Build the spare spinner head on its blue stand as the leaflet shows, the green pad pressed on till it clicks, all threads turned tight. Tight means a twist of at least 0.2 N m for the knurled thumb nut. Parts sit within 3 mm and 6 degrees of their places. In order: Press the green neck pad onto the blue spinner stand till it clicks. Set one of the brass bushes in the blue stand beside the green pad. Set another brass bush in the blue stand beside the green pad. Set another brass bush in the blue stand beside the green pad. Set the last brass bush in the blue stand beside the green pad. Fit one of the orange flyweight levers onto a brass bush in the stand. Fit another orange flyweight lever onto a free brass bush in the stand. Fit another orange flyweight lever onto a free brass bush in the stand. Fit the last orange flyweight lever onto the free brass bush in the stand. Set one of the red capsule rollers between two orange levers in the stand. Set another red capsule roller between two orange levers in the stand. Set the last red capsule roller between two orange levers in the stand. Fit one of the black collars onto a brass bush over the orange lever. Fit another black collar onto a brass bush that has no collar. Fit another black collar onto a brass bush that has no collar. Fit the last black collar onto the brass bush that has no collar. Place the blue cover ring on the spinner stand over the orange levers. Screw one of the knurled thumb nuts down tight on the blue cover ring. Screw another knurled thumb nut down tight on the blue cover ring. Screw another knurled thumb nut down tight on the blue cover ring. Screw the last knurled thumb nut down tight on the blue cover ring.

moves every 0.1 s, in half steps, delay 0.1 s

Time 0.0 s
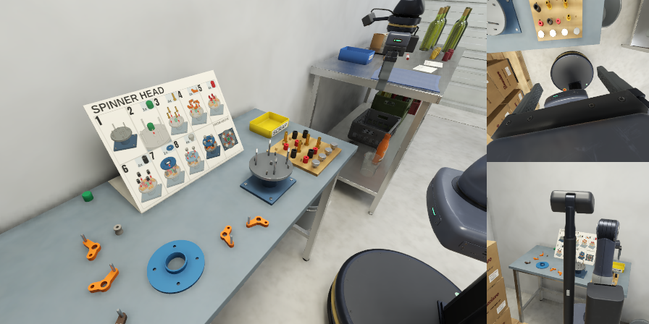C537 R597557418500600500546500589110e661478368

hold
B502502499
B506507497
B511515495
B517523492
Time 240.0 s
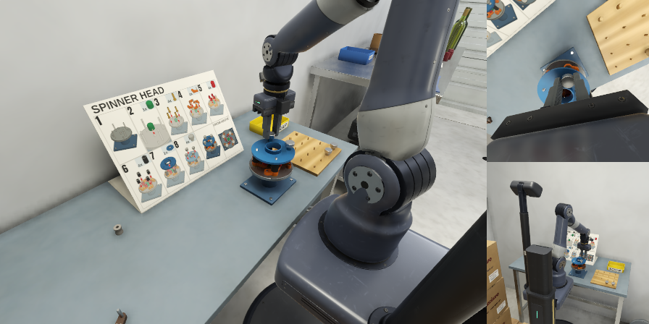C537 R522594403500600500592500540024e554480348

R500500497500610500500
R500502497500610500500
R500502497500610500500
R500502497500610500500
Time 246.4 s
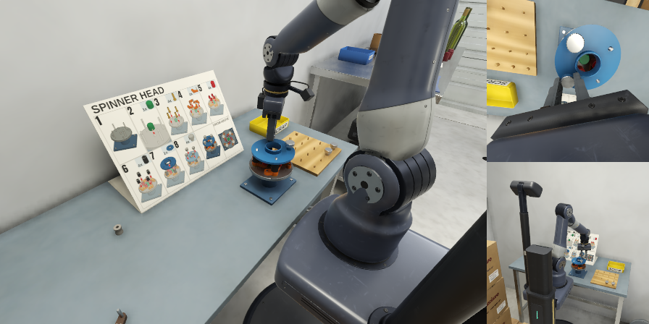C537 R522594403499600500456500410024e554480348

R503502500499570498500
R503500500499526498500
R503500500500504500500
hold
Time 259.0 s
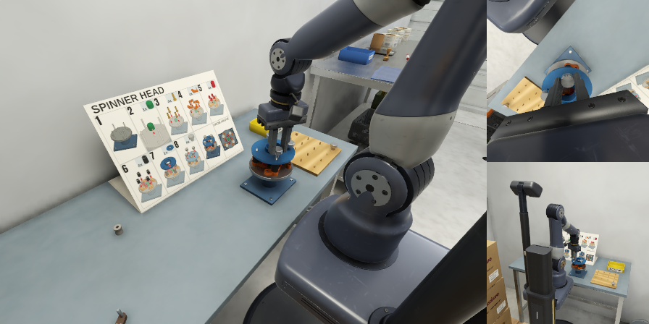C537 R524592380500600500409500459024e564478331

hold
hold
R500500503
hold
R501500502
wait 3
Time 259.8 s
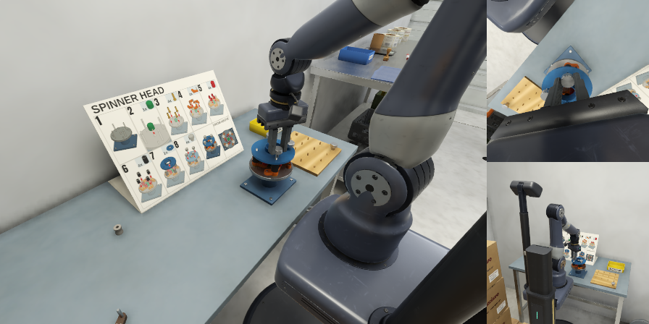C537 R524592380500600500409500459024e564478331

R500506500
R500510500
R500508500499500498500
R500504500
hold
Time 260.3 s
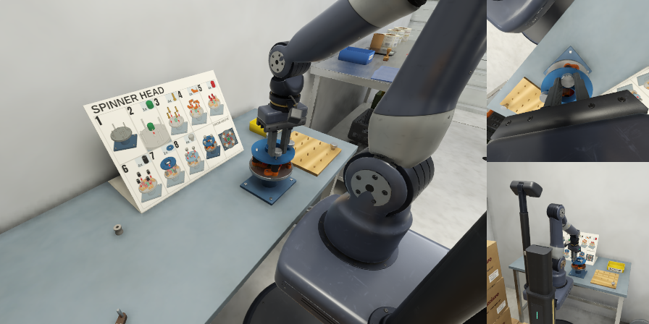C537 R524593380501600499409500459024e563478332

R501504502500508500500
R501506502500546500500
R501506502500586500500
R501506502500606500500
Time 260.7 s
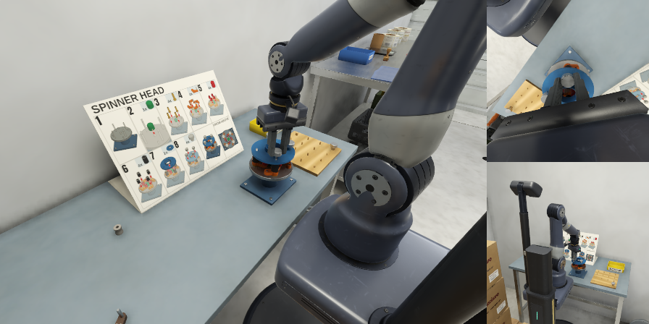C537 R524593380500600499402500481024e563477333

R501506502502610499500
R501504502502612499500
R501504502500612500500
R501504502500612500500
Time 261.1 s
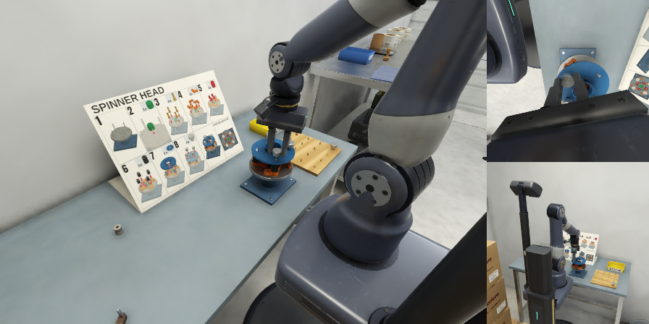C537 R524593380500600500419500558024e563478332

R501504502500612500500
R501504502500610500500
R501504502500610500500
R501504502500612500500
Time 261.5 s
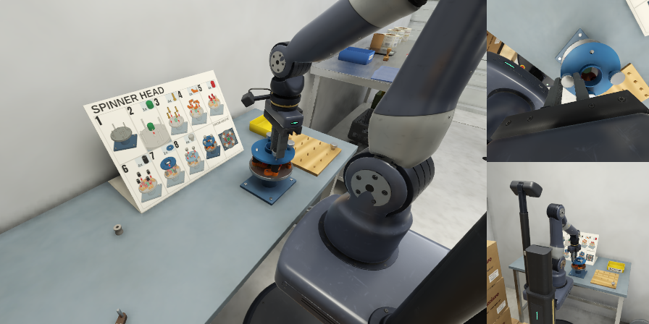C537 R524593380500600500487500599024e563478332

R501504502500612500500
R501504502500610500500
R501504502500612500500
R501504502500610500500
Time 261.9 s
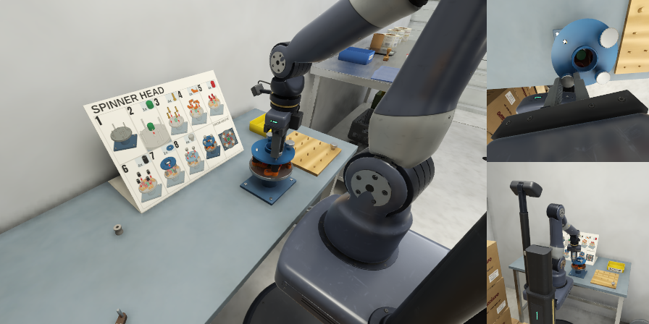C537 R524593380500600500564500577024e563478332

R500504500500610500500
R500504500500612500500
R500504500500612500500
R500504500500612500500
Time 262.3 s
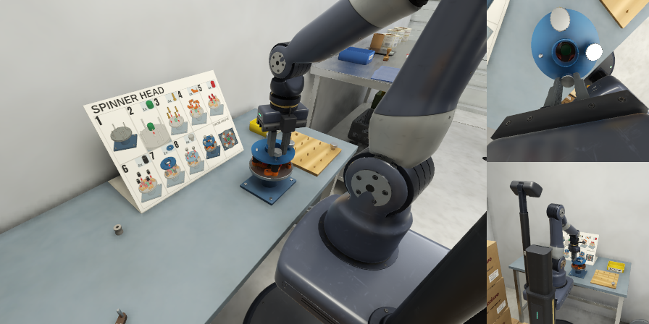C537 R524593380500600500600500506024e563478332

R501504502500610500500
R501504502500612500500
R500504500500610500500
R500504500500612500500
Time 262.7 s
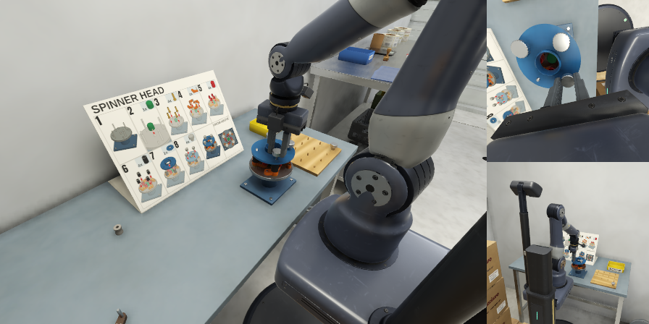C537 R524593380501600500573500432024e563478332

R500504500500612500500
R500504500500610500500
R500502500500612500500
R501500502500612500500
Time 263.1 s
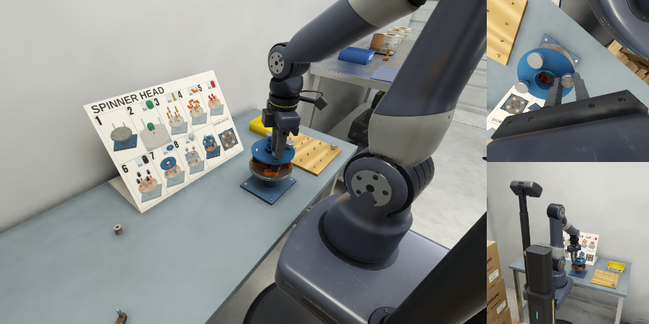C537 R524593380501600500499500400024e563478332

R501500502500604500500
R500498500500564500500
hold
hold
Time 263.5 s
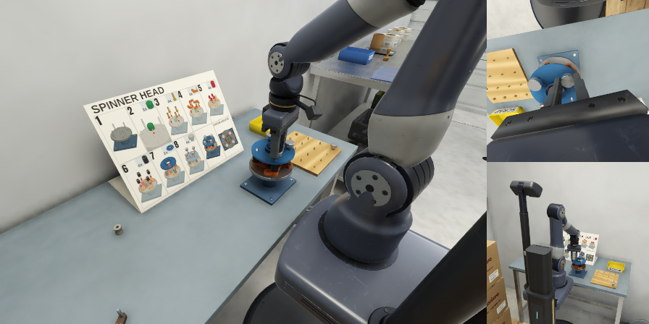C537 R524593380501600500443500418024e563478332

R500498500500500500500
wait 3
R500496500
hold
hold
R500498500500450500511
R501500502498402501500
R501502502498384501500
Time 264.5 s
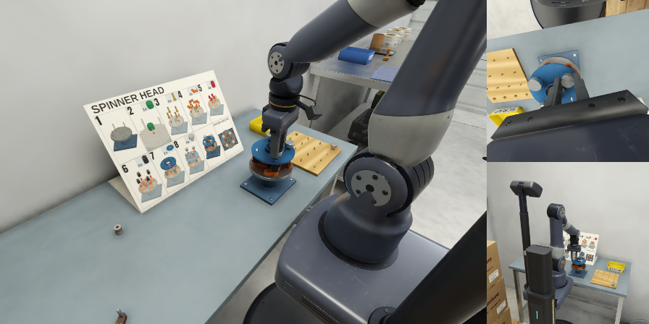C537 R524593380501600500465500406029e563478333

R500502500500382500500
R502500499500380500500
R502500499500382500500
R501500502498382501500
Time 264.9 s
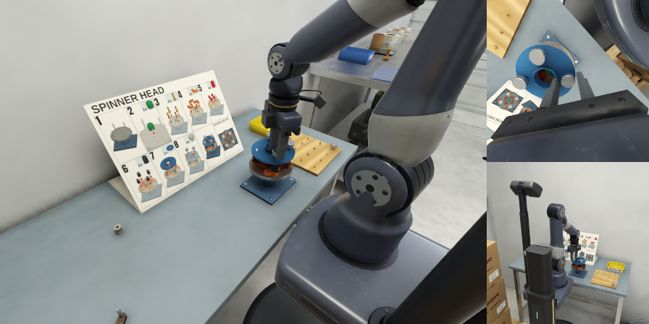C537 R524594380501600500549499413035e563478332

R500500500498378501500
R500500500500380500500
R500500500500382500500
R501500502500382500500
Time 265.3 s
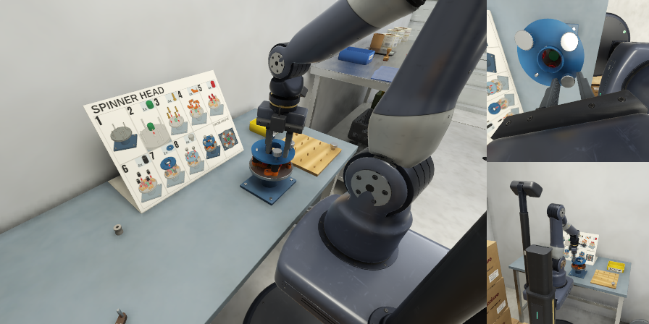C537 R524594380501600500599499485035e563478333

R501500502500382500500
R501498502500382500500
R500498500498380501500
R502500499500380500500
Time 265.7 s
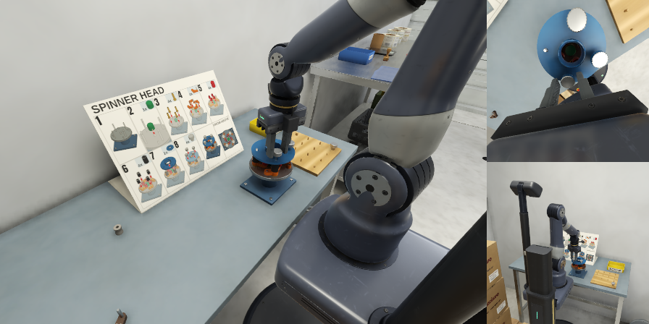C537 R524594380500600500574500567035e563478332

R503500500500382500500
R501500502500382500500
R500500500500380500500
R500500500500380500500
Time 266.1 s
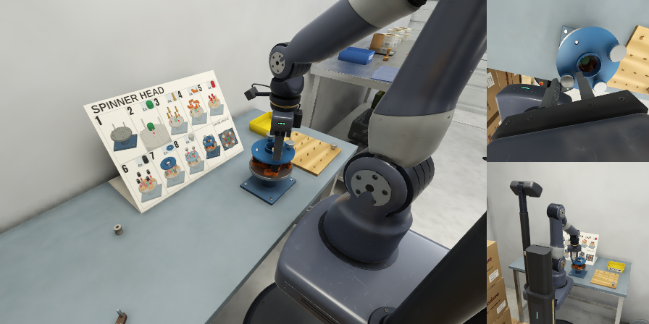C537 R524594380500600500495500600035e563478332

R501500502500380500500
R501500502500380500500
R500500500500382500500
R500500500500382500500
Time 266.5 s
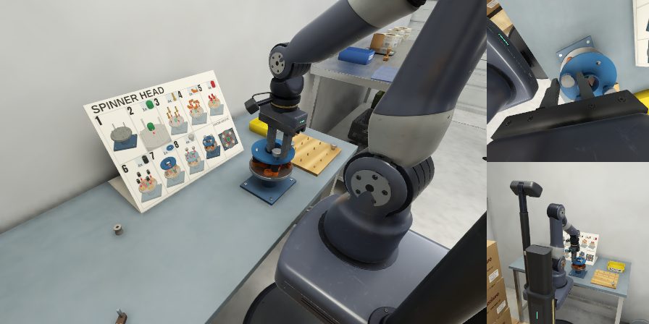C537 R524594380500600500419500559035e563478332

R500500500500396500465
R501500502500478500500
R501500502500568500500
R501500502500610500500
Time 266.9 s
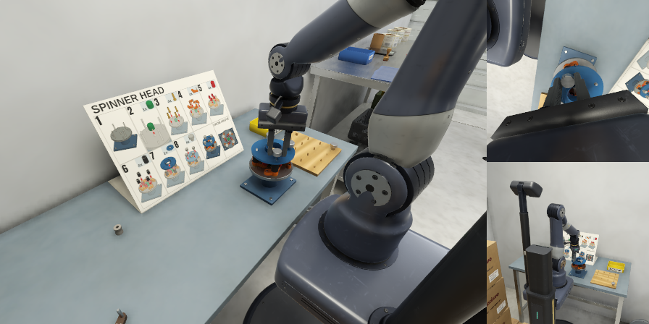C537 R524594380501600500403501523025e563478333

R501498502500620500500
R501498502500622500500
R501498502500618500500
R500498500500618500500
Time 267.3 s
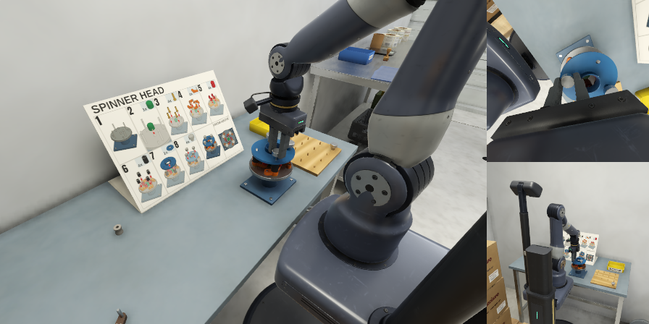C537 R524594380500600500456501590024e563478333

R500500500500618500500
R500500500500618500500
R500498500500620500500
R500498500500618500500
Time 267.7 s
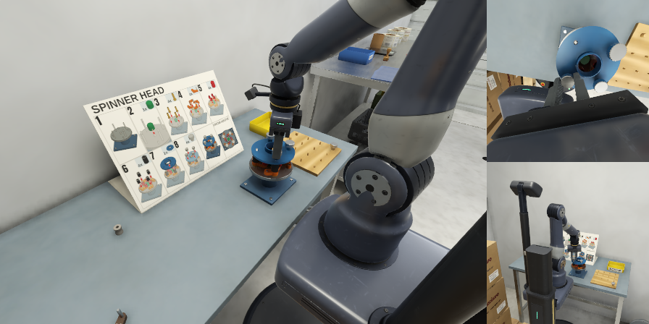C537 R524594380500600500542500591024e563478332

R500500500500618500500
R500500500500618500500
R500500500500620500500
R500500500500620500500
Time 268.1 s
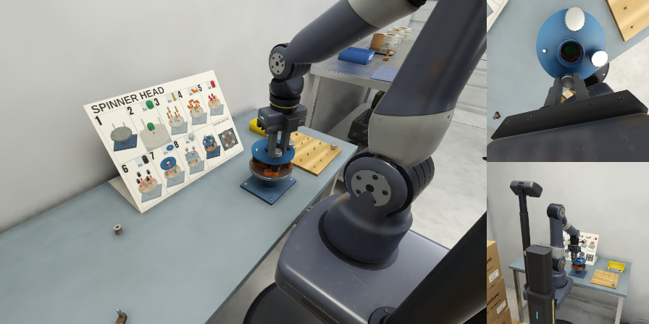C537 R524594380500600500597500526024e563478332

R500500500500620500500
R500500500500620500500
R500500500499618498500
R500500500500618500500
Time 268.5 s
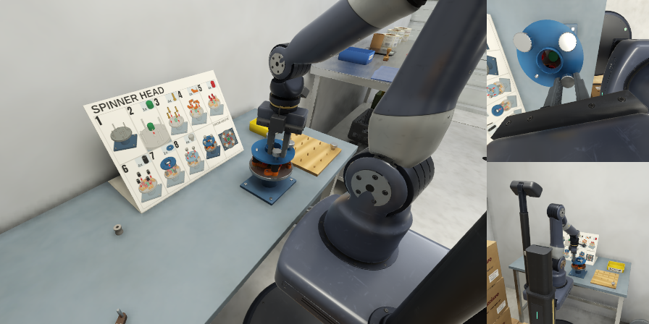C537 R524594380500600500580500440024e563478333

R500500500500618500500
R500500500500618500500
R500500500500618500500
R500500500500618500500
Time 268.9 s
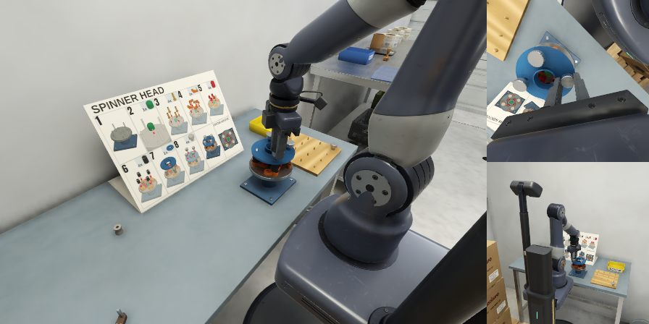C537 R524594380500600500505500400024e563478333

R500500500500612500500
R500500500500568500500
R500500500500524500500
hold
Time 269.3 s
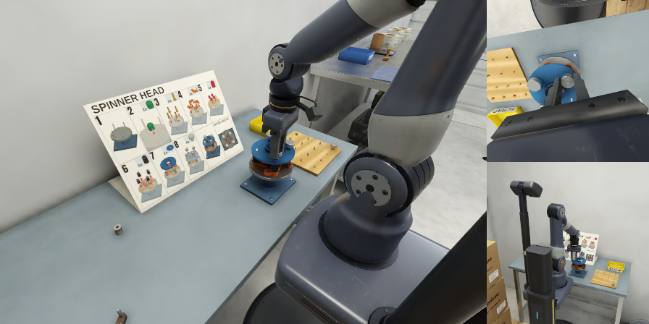C537 R524594380501600500444500417024e563478333

hold
R500500500500450500511
R500500500500402500500
R500500500500384500500
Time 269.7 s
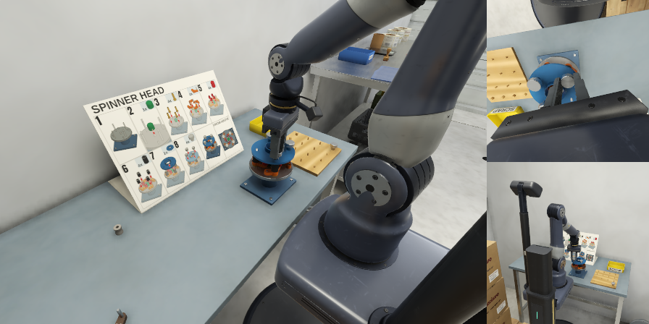C537 R524594380501600500466500406029e563478333

R501498502500382500500
R501498502500382500500
R501500502500382500500
R500500500499380498500
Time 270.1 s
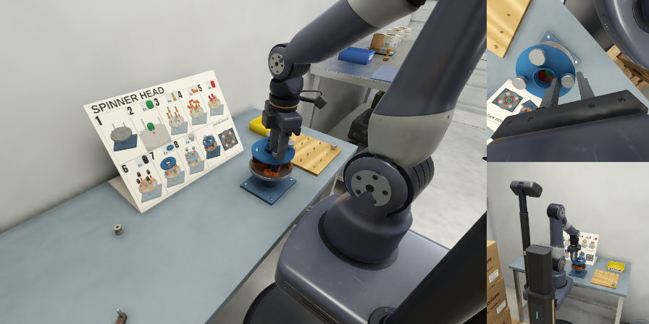C537 R524594380500600500552500414035e563478332

R502500499499382498500
R500500500498382501500
R501500502498382501500
R501498502500382500500
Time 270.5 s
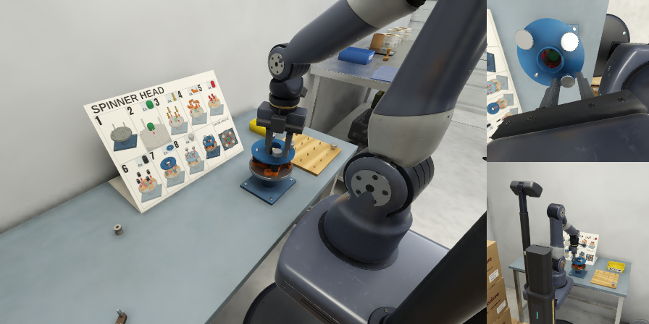C537 R524594380500600500599500486035e563478333

R500498500500382500500
R500500500500382500500
R501500502500382500500
R503500500500382500500
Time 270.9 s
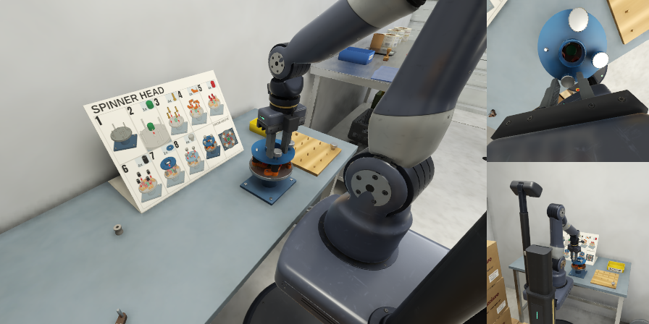C537 R524594380500600500573500568035e563478333

R502500499500382500500
R500500500500380500500
R500500500500380500500
R501500502500380500500
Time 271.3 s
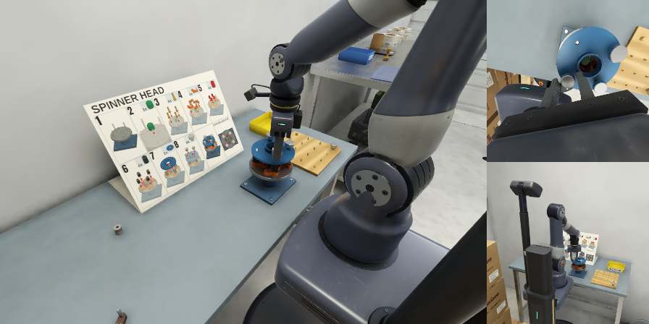C537 R524594380500600500494500600035e563478332

R501500502500378500500
R501500502500380500500
R500500500500380500500
R500500500500382500500
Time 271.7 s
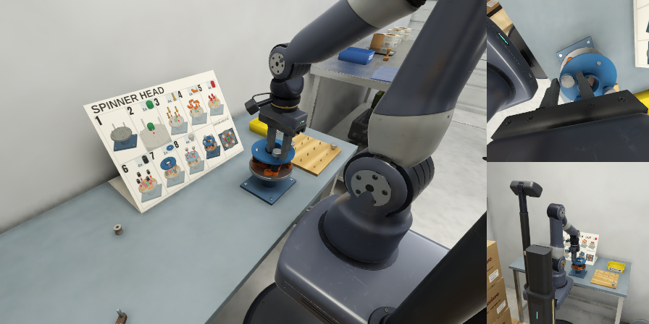C537 R524594380500600500419500558035e563478333

R500500500500394500465
R501500502500474500500
R501500502500562500500
R501498502500602500500
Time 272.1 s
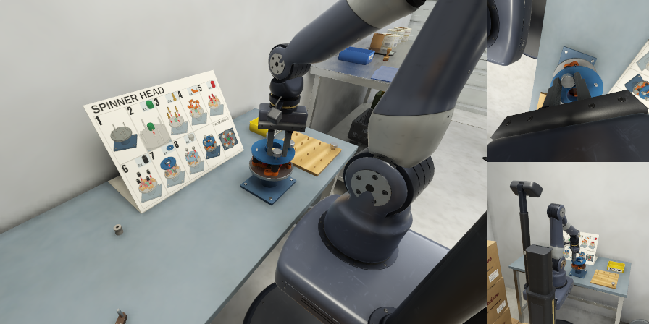C537 R524594380500600500402500520025e563478333

R501498502500610500500
R501498502500610500500
R501498502500610500500
R500498500500610500500
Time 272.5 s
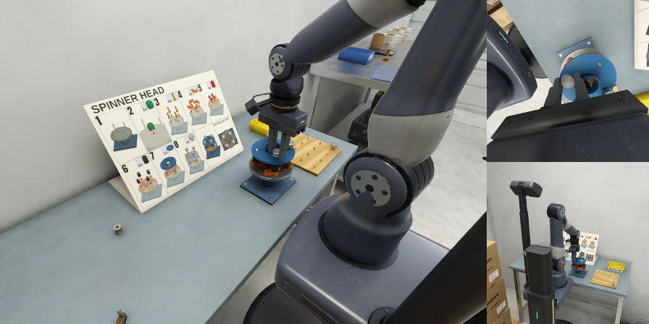C537 R524594380500600500447500585024e563478333

R500498500500612500500
R500498500500608500500
R500498500500610500500
R501498502500610500500
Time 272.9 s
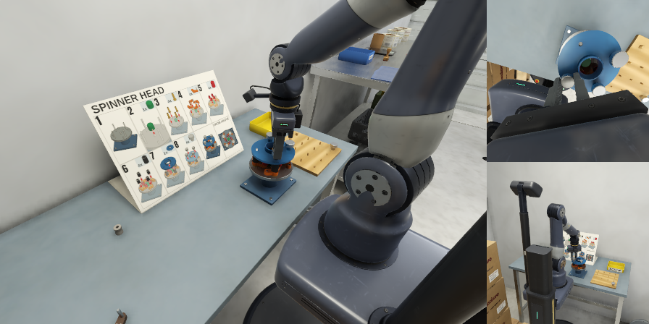C537 R524594380500600500526500597024e563478333

R501498502500610500500
R501498502500610500500
R500498500500608500500
R500498500500612500500
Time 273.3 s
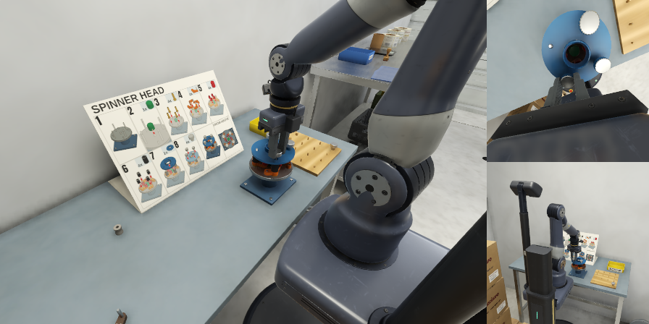C537 R524594380500600500589500546024e563478333

R500498500500608500500
R500498500500608500500
R500498500500610500500
R501500502500610500500
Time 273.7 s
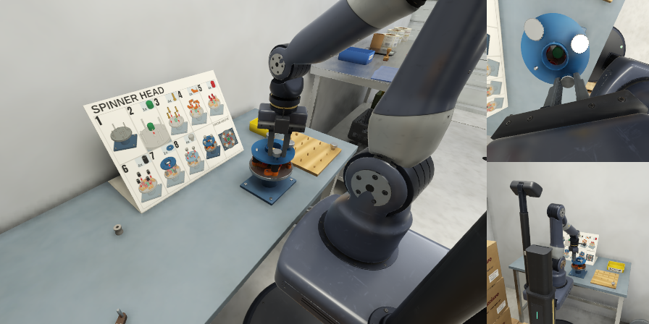C537 R524594380500600500594500467024e563478333

R501500502500610500500
R501498502500608500500
R500498500500610500500
R500498500500610500500
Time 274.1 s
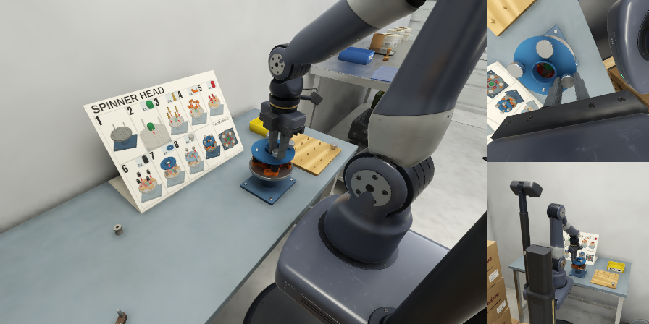C537 R524594380500600500540500408024e563478333

R500498500500612500500
R501498502500610500500
R501498502500602500500
R500498500500564500500
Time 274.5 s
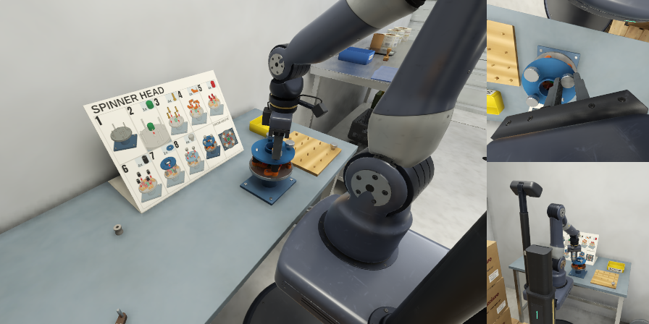C537 R524594380500600500461500408024e563478333

hold
R500498500500504500500
hold
hold
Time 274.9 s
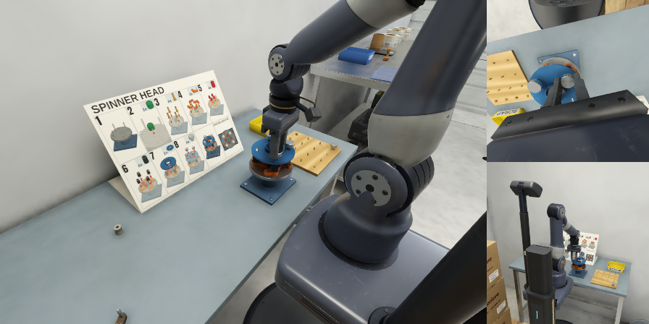C537 R524594380500600500443500418024e563478333

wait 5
R500496500500450500511
R500496500500402500500
R502498499500382500500
R500500500500382500500
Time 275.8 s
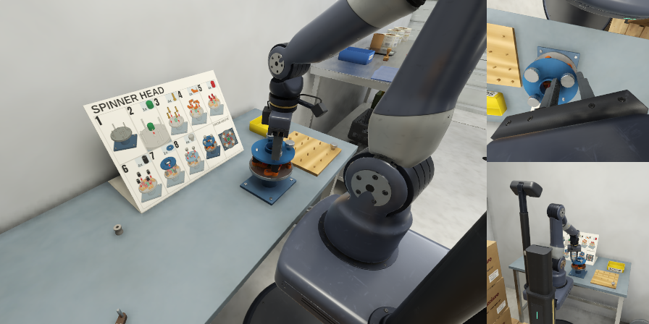C537 R524594380500600500497500400035e563478332

R500500500500380500500
R501500502500378500500
R503500500500382500500
R500500500499380498500
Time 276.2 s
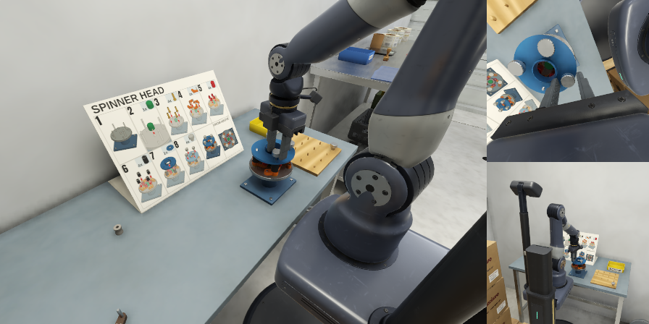C537 R524594380500600500577500436035e563478332

R500500500499382498500
R500500500498382501500
R503498500498382501500
R501498502500380500500
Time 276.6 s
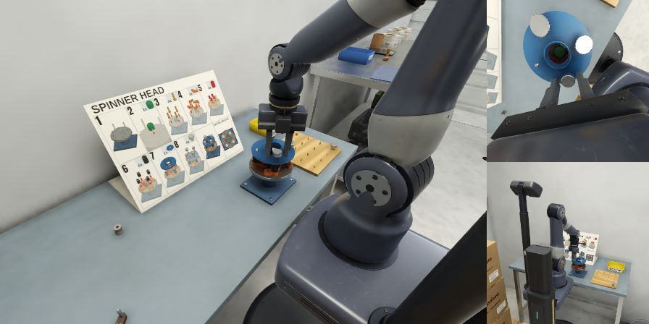C537 R524594380500600500598500518035e563478333

R501500502501380502500
R500500500500382500500
R502500499500380500500
R500500500500382500500
